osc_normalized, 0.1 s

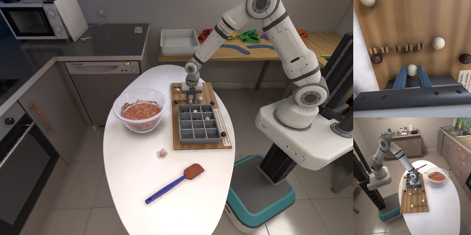R 387 -387 48, 0 0 -100, -92 40 1, 26. Base. Camera 818 307 688, -32 -65 -69, -90 44 1

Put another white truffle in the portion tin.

[0.043, 0.050, 0.074, 0.000, 0.000, 0.000, 0.54, 0.000, 0.000, 0.000]
